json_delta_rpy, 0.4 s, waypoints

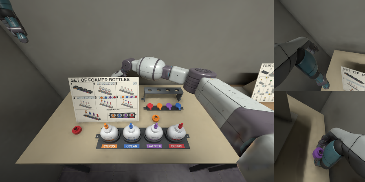R 867 -11 43, 0 0 -100, 52 86 0, 40, tips 22 30 153, 33 90 155, 9 90 154. L 700 300 501, -2 0 -100, -85 -52 1, 119, tips 21 14 152, 30 -130 154, 6 -130 154. Base. Head -14 44. Camera 214 -20 582, 70 -18 -69, -25 -97 0

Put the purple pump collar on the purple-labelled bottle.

{"right": {"position": {"x": -17.9, "y": -7.0, "z": 162.1}, "rotation": {"roll": 0.0, "pitch": 0.0, "yaw": 0.1}, "grip": 0.21, "thumb": {"thumb_x": 0.9, "thumb_y": 15.1, "thumb_z": -3.2}, "index": {"index_x": -0.9, "index_y": -8.0, "index_z": -1.3}, "middle": {"middle_x": -0.1, "middle_y": -7.9, "middle_z": -2.0}}, "left": {"position": {"x": -0.3, "y": -0.2, "z": 0.1}}, "base": {"forward": -0.1, "left": 0.2, "turn_left": 0.0}}
